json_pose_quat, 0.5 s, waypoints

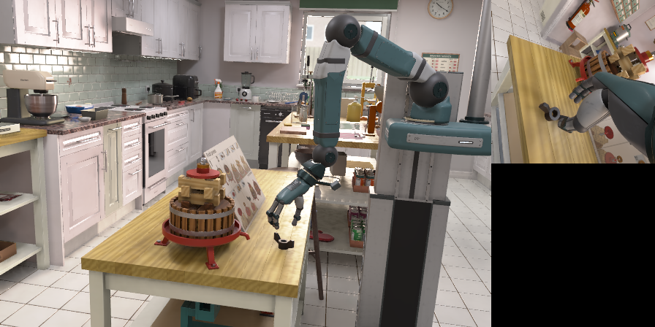R 280 -389 81, -11 -10 -99, 64 -77 1, 48, tips 15 15 124, 21 78 125, 4 78 125. Base. Camera 1544 -230 531, -95 -22 -21, -23 97 4
{"arm": {"position": [0.280, -0.389, 0.081], "rotation": [0.027, 0.939, 0.337, -0.068], "gripper": 0.048, "thumb": [0.015, 0.015, 0.124], "index": [0.021, 0.078, 0.125], "middle": [0.004, 0.078, 0.125]}, "base": [0.000, 0.000, 0.000]}

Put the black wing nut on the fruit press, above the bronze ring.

{"arm": {"position": [0.279, -0.390, 0.020], "rotation": [0.023, 0.938, 0.337, -0.072], "gripper": 0.052, "thumb": [0.016, 0.013, 0.124], "index": [0.021, 0.080, 0.125], "middle": [0.004, 0.081, 0.125]}}
